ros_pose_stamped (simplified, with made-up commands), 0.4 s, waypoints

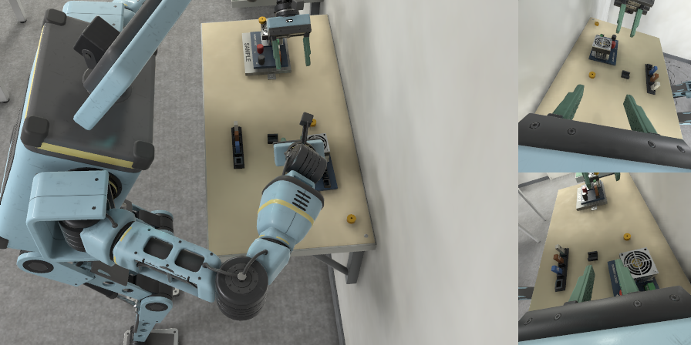R 507 22 102, -2 79 -62, 100 3 0, 36. L 533 273 119, 4 -81 -58, -100 -5 0, 68. Base. Camera 386 -881 1272, 2 57 -82, 100 -8 -3
right_pose: {position: {x: 0.5070, y: 0.0225, z: 0.1018}, orientation: {x: -0.626, y: -0.645, z: -0.306, w: 0.314}}
right_gripper: {position: 0.0360}
left_pose: {position: {x: 0.5327, y: 0.2731, z: 0.1194}, orientation: {x: 0.644, y: -0.613, z: 0.332, w: 0.317}}
left_gripper: {position: 0.0680}
base: {forward: 0.0000, left: 0.0000, turn_left: 0.000}

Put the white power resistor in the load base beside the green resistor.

right_pose: {position: {x: 0.3694, y: 0.1139, z: 0.0935}, orientation: {x: -0.627, y: -0.629, z: -0.325, w: 0.325}}
left_pose: {position: {x: 0.5330, y: 0.2730, z: 0.1190}, orientation: {x: 0.644, y: -0.613, z: 0.332, w: 0.316}}
base: {forward: 0.0000, left: 0.0001, turn_left: 0.000}
